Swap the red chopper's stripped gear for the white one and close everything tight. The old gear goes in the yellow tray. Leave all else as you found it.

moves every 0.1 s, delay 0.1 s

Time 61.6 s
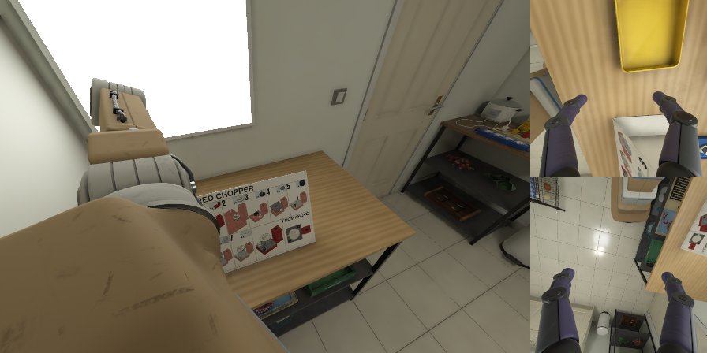C540 R600540256500600499446500584126t500426646i500574647e562483210 L418652323500600500469500595088t500555648i500450649e421536351 E557540

L471472534t500506498
L472473535
L473472537
L474474538
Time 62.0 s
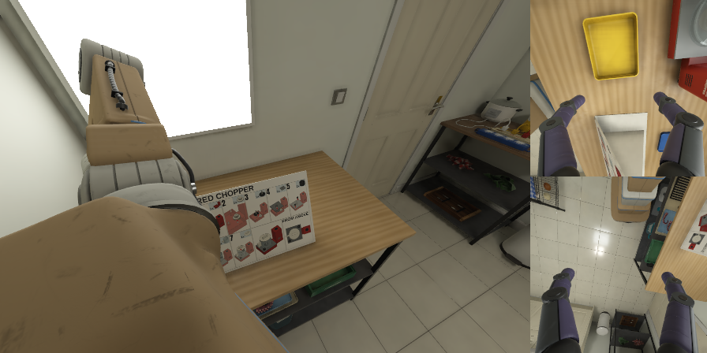C540 R600540256500600500446500584126t500426646i500574647e563483210 L406641338500600500469500595103t500561646i500441646e425521351 E557540

L476477540
L477483544
L478490546
L479495547
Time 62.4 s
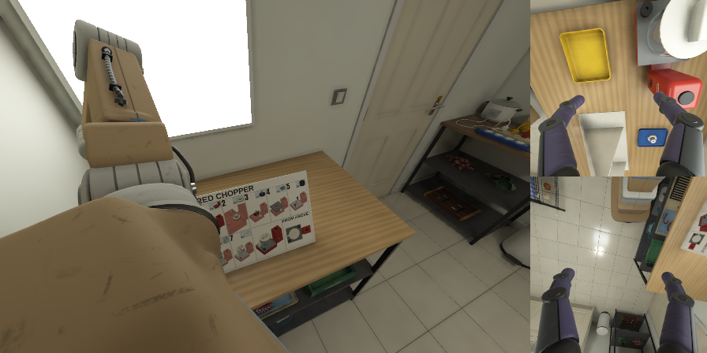C540 R600540256500600500446500584126t500426646i500574647e562483210 L396633356500600499469500595103t500561646i500440646e428515350 E557540

L481498545
L485499536
L489499525
L494499513
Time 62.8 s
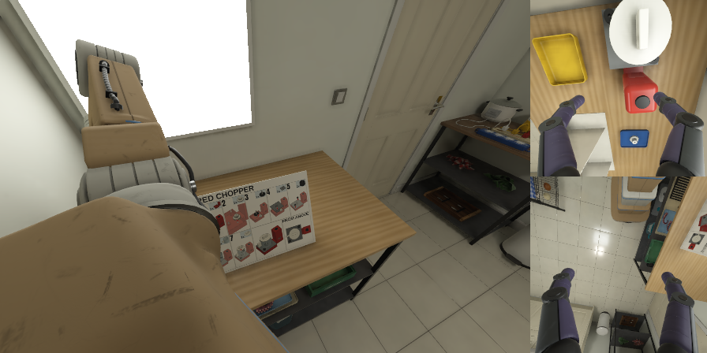C540 R600540256500600499446500584126t500426646i500574647e563483210 L389633374500600499469501595103t500561646i500440646e425521350 E557540

L497499505
hold
hold
hold
L504506508500498500500t500494501i500506501
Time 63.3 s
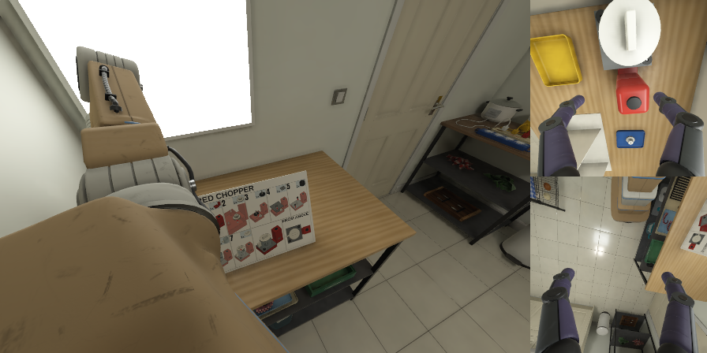C540 R601540255500600500446500584126t500426646i500574647e563483210 L388633376500600500469500595103t500561646i500440646e423524350 E557540

L509514518500496500500t500485501i500519502
L511520520501496500500t500493500i500508501
L510522518501496500500t500487500i500519500
L506523511t500507499i500492498
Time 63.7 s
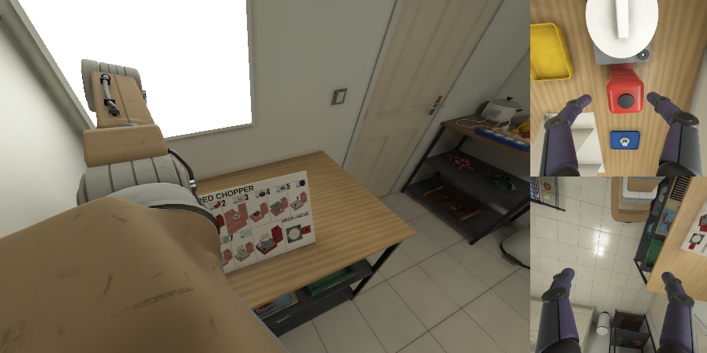C540 R600540256500600500446500584126t500426646i500574647e563483210 L391638383500600500465500594081t500550647i500452648e423529351 E557540

L502522504i500490499
L500521500i500486499
L500519499i500494500
L500511498i500498500
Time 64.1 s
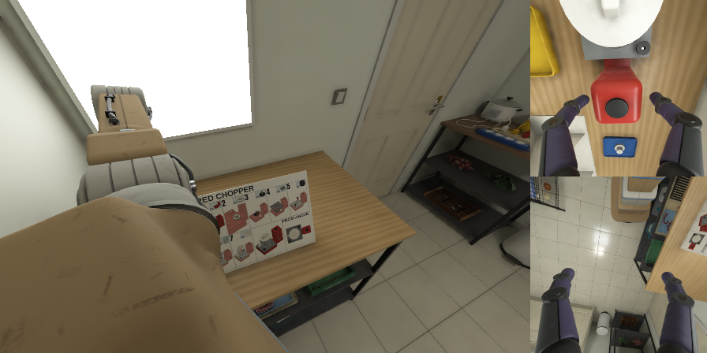C540 R600540255500600500446500584126t500426646i500574647e563483210 L392648386500600500463501593093t500556646i500446647e422539351 E557540

hold
hold
hold
hold
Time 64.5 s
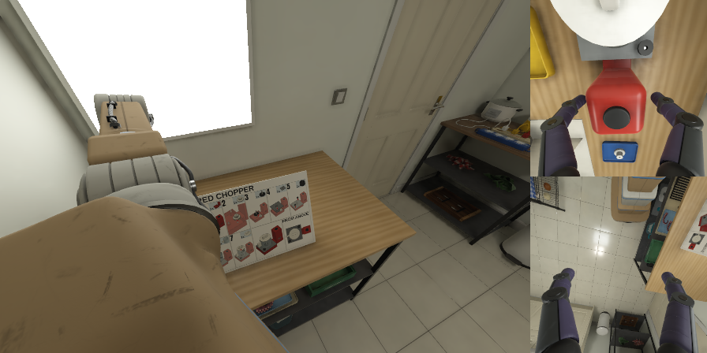C540 R601540255500600500446500584126t500426646i500574647e563483210 L392652386500600500463500593096t500556646i500444647e421542351 E557540

hold
hold
L499498498
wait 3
Lt500494500i500504499
hold
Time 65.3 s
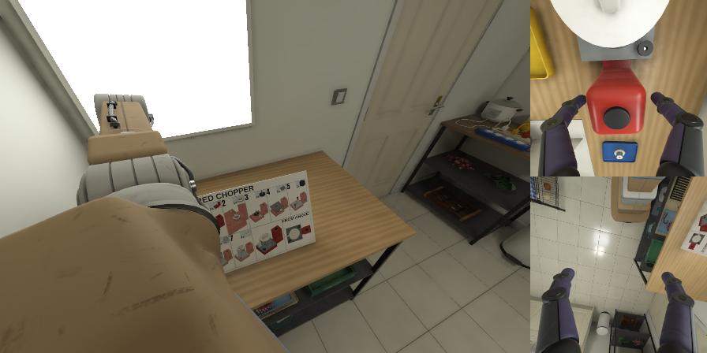C540 R600540255500600499446500584126t500426646i500574647e563483210 L392652386500600500463500593096t500556646i500444647e421542351 E557540

Li500504500
Li500506500
Li500506500
Lt500499500i500505500
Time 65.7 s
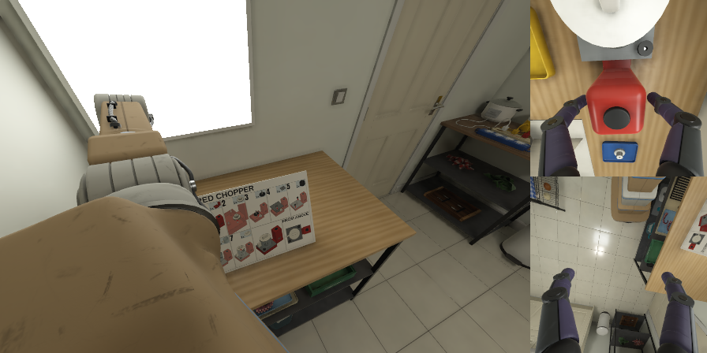C540 R600540255500600499446500584126t500426646i500574647e563483210 L392652386500600500463500593085t500551646i500449646e421542351 E557540

Lt500497500i500506500
Lt500496500i500506500
Lt500496500i500505500
Lt500497500i500501500
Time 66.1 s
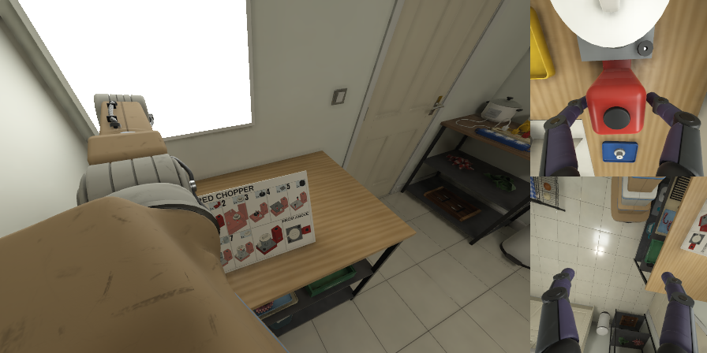C540 R600540255500600499446500584126t500426646i500574647e563483210 L392652386500600500463500593076t500548646i500456646e421542351 E557540

Lt500497500
L500498499t500497500
Lt500495500
Lt500495500
Lt500495500
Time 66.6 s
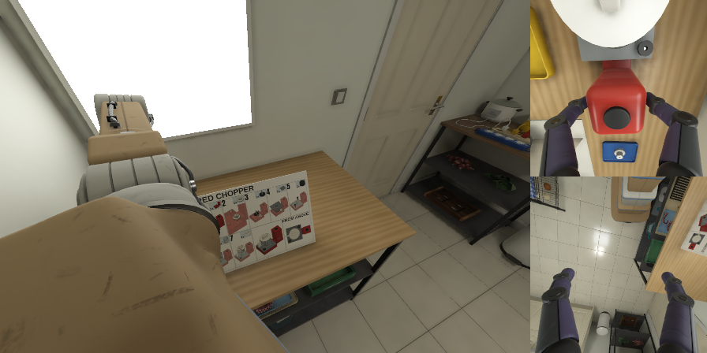C540 R600540255500600499446500584126t500426646i500574647e563483210 L392652386500600500463500593070t500543646i500456646e421542351 E557540

Lt500495500
Lt500495500i500509500
Lt500485497i500526496
Lt500475494i500540490
Lt500472493i500543488
Lt500470492i500544487
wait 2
L501496498
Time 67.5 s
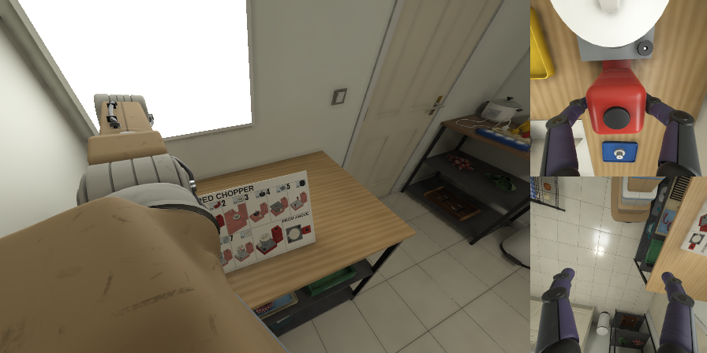C540 R601540255500600500446500584126t500426646i500574647e563483210 L392652386500600500463500593063t500538646i500458646e421542351 E557540

L502494497
L507494496
L512494494
L516494493
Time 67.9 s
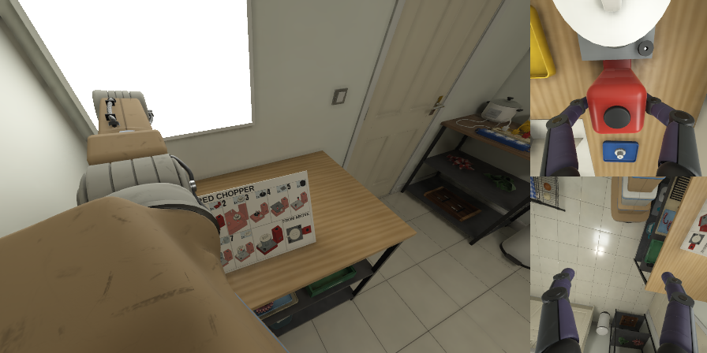C540 R601540255500600499446500584126t500426646i500574647e563483209 L394651385500600500464500593063t500538646i500459646e422540351 E557540

L518494492
L518494492
L517494493
L516495493
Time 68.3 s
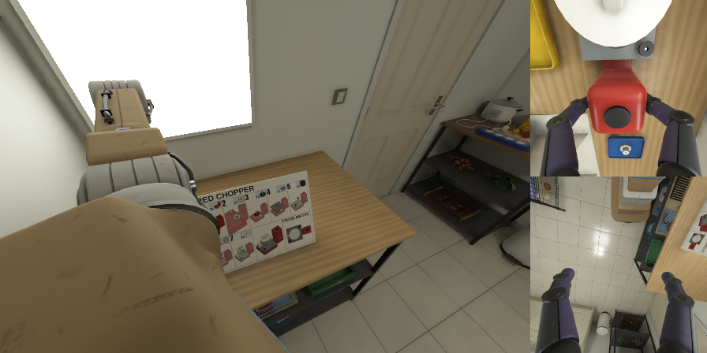C540 R601540255500600499446500584126t500426646i500574647e563483209 L401651383500600500465500594063t500539646i500459647e423536352 E557540

L516495493
L516494493
L517494493
L517495493
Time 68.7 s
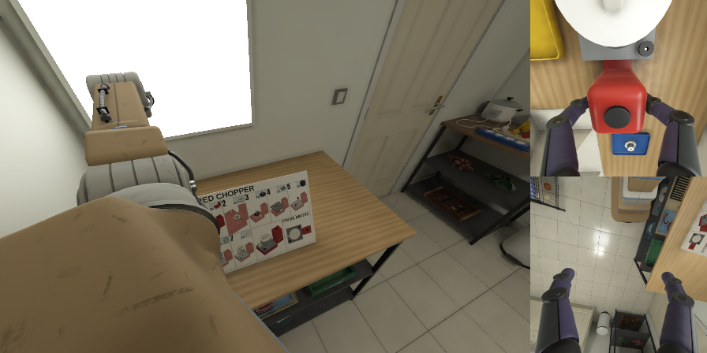C540 R601540255500600499446500584126t500426646i500574647e563483209 L407651381500600500465500594063t500539646i500459647e425532352 E557540

L516494493
L515494493
L514495494
L509496496
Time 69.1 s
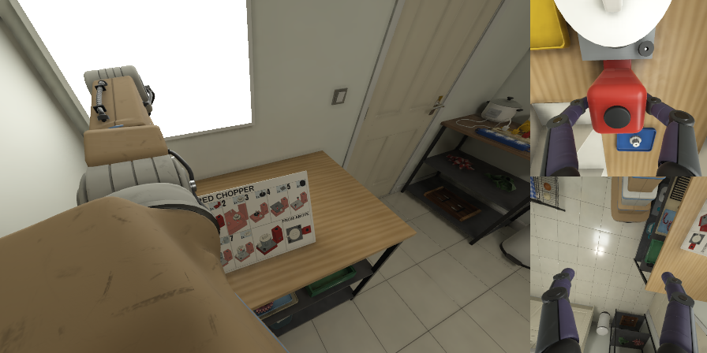C540 R601540255500600499446500584126t500426646i500574647e563483209 L413651378500600500465500594063t500539646i500459647e425530352 E557540

L506498497
hold
L503498497
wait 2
R499500498 L500498498500500500500
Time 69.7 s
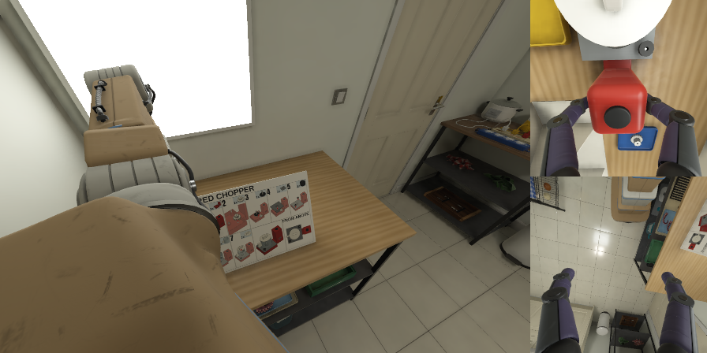C540 R601540255500600499446500584126t500426646i500574647e563483209 L415652378500600500464500593063t500539646i500459647e425530352 E557540

hold
hold
hold
L499498498500500500500
hold
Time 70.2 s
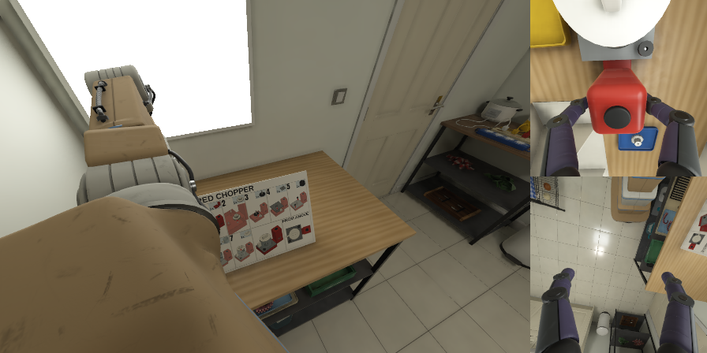C540 R600540255500600499446500584126t500426646i500574647e563483209 L414652379499600500465500594063t500538646i500459647e425530353 E557540

R499499497 L500498498
hold
Lt500478495i500531493
L502498498500498499500t500494499i500509499
L503498497500497499500t500501500i500499500
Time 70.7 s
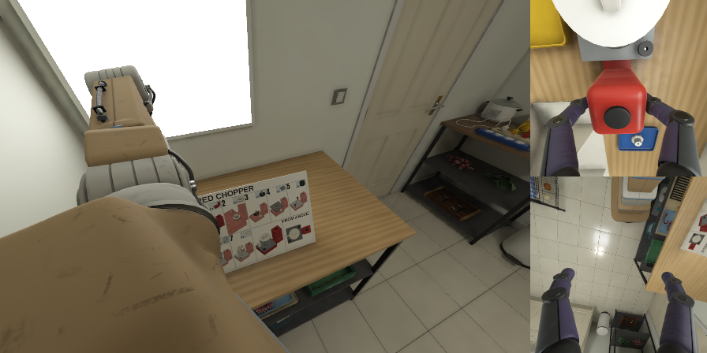C540 R600540255500600499446500584126t500426646i500574647e563483209 L414652379499600500466500594063t500539646i500459647e425530353 E557540

Lt500503500i500497500
L502497498t500505500i500494500
L501495498t500518500i500482500
L499490498t500532498i500473500
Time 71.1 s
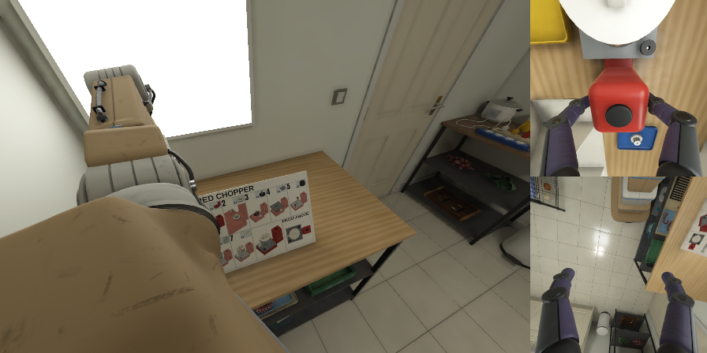C540 R600540255500600500446500584126t500426646i500574647e563483209 L415651378500600500463500593071t500544646i500456647e425530353 E557540

L493480497t500521500
L485473495500501500500t500511499i500489499
L473477489
L460485484i500499500
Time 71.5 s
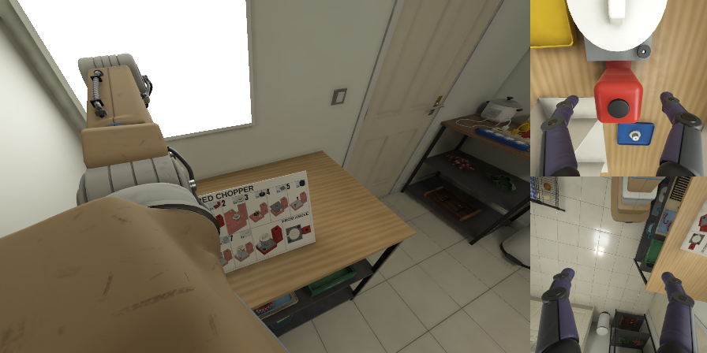C540 R600540255500600499446500584126t500426646i500574647e563483209 L412645378500600500464500593124t500571646i500430647e426524352 E557540

L452492481500501499500
L450494481t500500501
L460495485500502500500
L472496489
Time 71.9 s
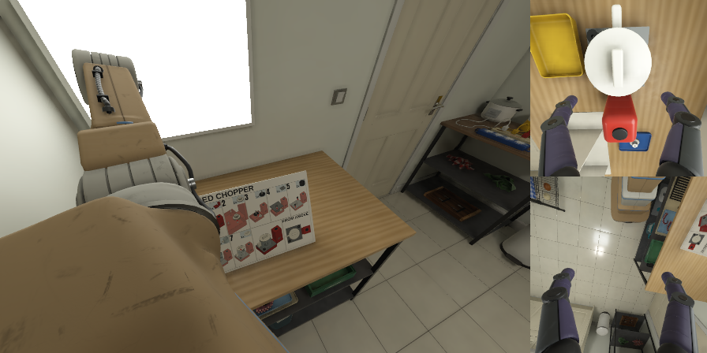C540 R600540256500600500446500584126t500426646i500574647e563483210 L394640371501600500465500594126t500572646i500429647e422524350 E557540

L485497493
L494498495
hold
L499499498
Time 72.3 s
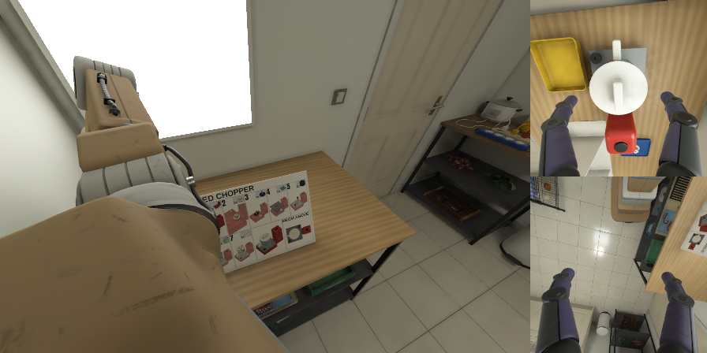C540 R600540256500600500446500584126t500426646i500574647e563483210 L386640368500600500466501594126t500572646i500429647e421527349 E557540

hold
hold
hold
L500507498501500500500
